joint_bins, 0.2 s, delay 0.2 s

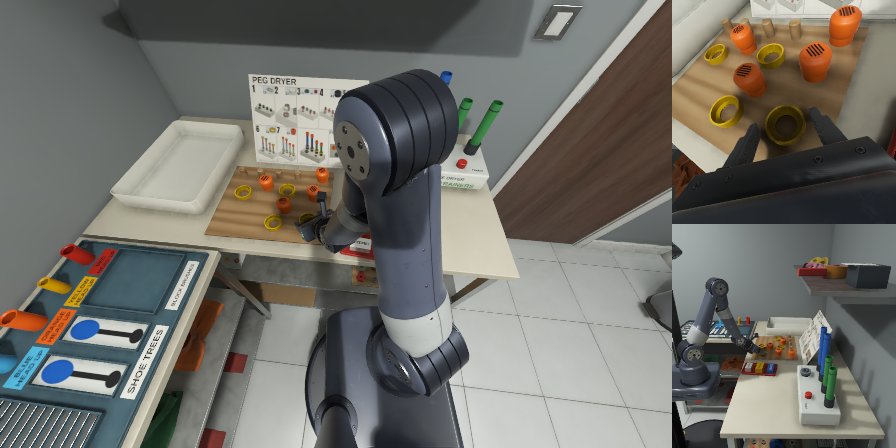R joints -32 35 124 0 -29 0, 438 241 33, 65 41 -64, 53 -85 -1, 72. Torso joints 480. Base. Head 0 56. Camera 12 154 643, 56 0 -83, 0 -100 0

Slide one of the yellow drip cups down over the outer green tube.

128 128 127 128 128 128 168 128 128 128 128 128 128
